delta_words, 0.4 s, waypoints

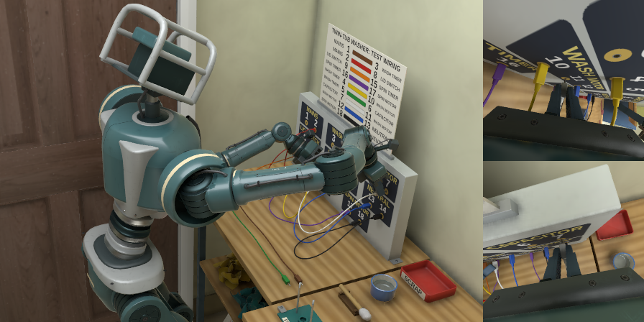R 433 932 1511, 45 87 20, 40 0 -92, 11. L 333 1021 1734, 78 53 -33, 26 -76 -59, 11. Base. Camera 1149, 2 49 87, 100 -5 0

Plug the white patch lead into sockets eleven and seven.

R right 20 down 1 away 8 tipaway 0 close 11 L right 20 away 9 tipaway 0 close 11 B499500500
